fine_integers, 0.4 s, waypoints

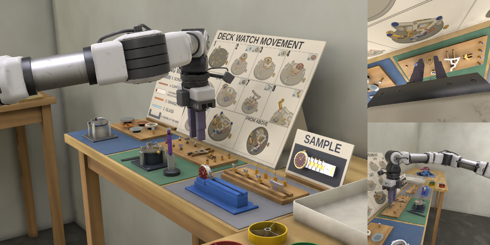R 784 254 882, 0 0 -100, 19 -98 0, 25. Base. Camera 369 -1132 1281, 26 93 -25, 96 -28 -5
78364,25383,88172,-31232,-3002,40,2531,0,0,0

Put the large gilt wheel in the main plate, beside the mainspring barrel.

78394,25405,87144,-31219,-3138,41,2531,4,0,0
